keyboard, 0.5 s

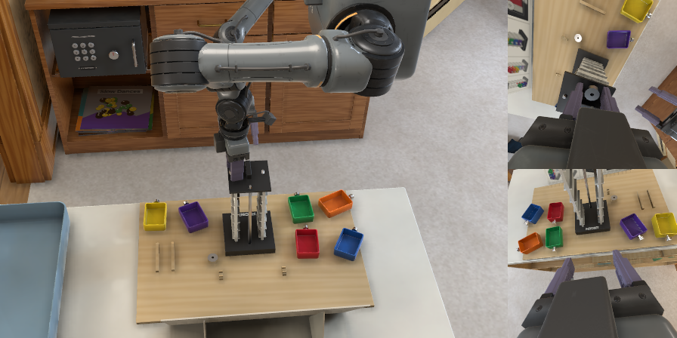R -21 1293 1359, 11 71 -70, -99 0 -16, 74. L -31 1188 1155, 0 100 0, -25 0 97, 35. Base. Camera 1449, 1 72 70, 100 -1 0

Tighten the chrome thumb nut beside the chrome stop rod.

L> r13 q2 x4
